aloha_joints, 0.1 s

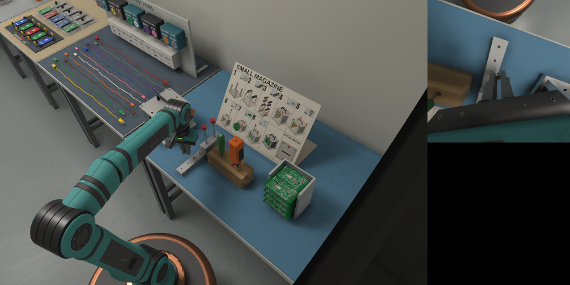R joints -13 -17 122 0 75 -11, 458 89 78, 0 0 -100, -40 92 0, 10. Base. Camera -100 -608 1142, 47 45 -76, 62 -78 -8
[-0.222, -0.304, 2.137, -0.002, 1.311, -0.187, 0.09, 0.000, 0.000, 0.000]

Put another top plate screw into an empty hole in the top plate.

[-0.271, -0.231, 1.979, 0.000, 1.396, -0.140, 0.00, 0.000, 0.000, 0.000]
